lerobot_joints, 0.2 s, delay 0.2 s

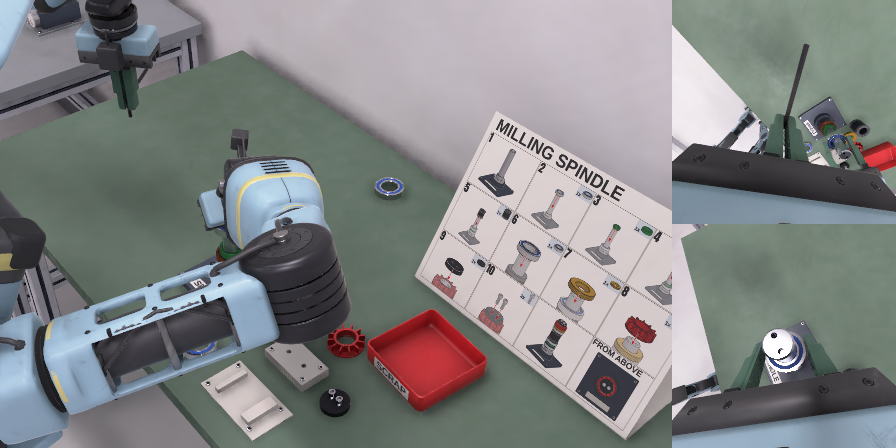R joints 131 27 -113 100 -75 32 -10, 539 15 143, 17 62 -77, 97 -26 1, 54. L joints 147 43 -103 102 111 -92 98, 496 216 272, 1 0 -100, 66 -75 1, 4. Torso joints 386. Base. Camera -7 -895 1006, 49 59 -64, 77 -64 1
{"right_j1.pos": 131.5, "right_j2.pos": 26.7, "right_j3.pos": -113.0, "right_j4.pos": 99.9, "right_j5.pos": -74.9, "right_j6.pos": 31.8, "right_j7.pos": -9.6, "right_grip.pos": 49, "left_j1.pos": 146.9, "left_j2.pos": 43.0, "left_j3.pos": -103.3, "left_j4.pos": 101.6, "left_j5.pos": 111.2, "left_j6.pos": -92.0, "left_j7.pos": 97.6, "left_grip.pos": 4, "t1.pos": 386.3, "forward.pos": 0.0, "left.pos": 0.0, "turn_left.pos": 0.0}

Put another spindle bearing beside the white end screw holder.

{"right_j1.pos": 137.5, "right_j2.pos": 28.5, "right_j3.pos": -109.1, "right_j4.pos": 100.8, "right_j5.pos": -68.2, "right_j6.pos": 38.1, "right_j7.pos": -11.2, "right_grip.pos": 40, "left_j1.pos": 147.0, "left_j2.pos": 42.9, "left_j3.pos": -103.2, "left_j4.pos": 101.7, "left_j5.pos": 111.2, "left_j6.pos": -92.1, "left_j7.pos": 97.8, "left_grip.pos": 0, "t1.pos": 385.6, "forward.pos": 0.0, "left.pos": 0.1, "turn_left.pos": 0.0}
